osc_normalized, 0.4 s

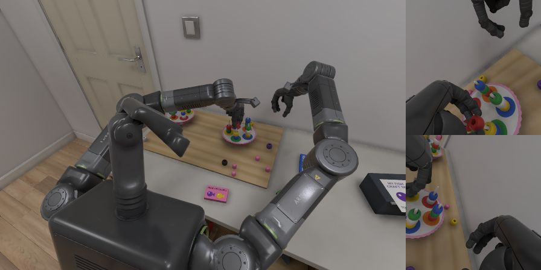R 723 -279 921, 0 0 -100, 71 70 0, 29, tips 15 25 124, 24 69 125, 6 69 125, -10 40 66, -22 39 60. L 636 -115 889, 0 0 -100, -99 12 0, 18, tips 15 -31 124, 24 -63 125, 6 -64 125, -11 -43 57, -22 -42 51. Base. Camera -40 -248 1403, 71 30 -64, 34 -94 -7

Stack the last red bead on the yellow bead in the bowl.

[0.000, 0.000, 0.000, 0.000, 0.000, 0.000, 0.38, 0.000, 0.000, 0.000, 0.000, 0.000, 0.000, 0.000, 0.000, 0.000, 0.000, 0.000, 0.000, 0.000, 0.000, 0.000, -0.002, -0.003, -0.140, 0.000, 0.000, 0.000, 0.93, 0.007, 0.008, 0.006, 0.000, 0.000, 0.000, 0.000, 0.000, 0.000, 0.000, 0.000, 0.000, 0.000, 0.000, 0.000, 0.000, 0.000, 0.000]
